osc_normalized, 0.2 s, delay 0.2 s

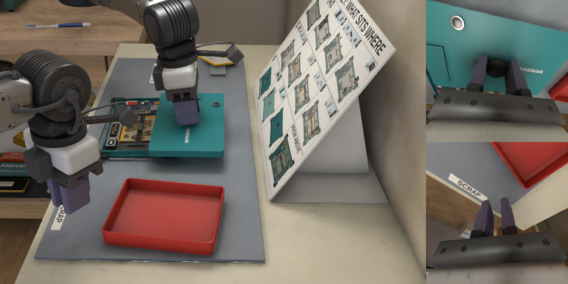R 566 -171 73, 0 0 -100, 87 -50 0, 16. L 674 114 64, 15 2 -99, 16 -99 0, 32. Base. Camera 850 -690 518, -13 84 -53, 99 16 1

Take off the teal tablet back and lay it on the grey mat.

[0.000, 0.000, 0.000, 0.000, 0.000, 0.000, 0.67, 0.062, -0.017, -0.067, 0.005, -0.004, 0.003, 1.00, 0.000, 0.000, 0.000]
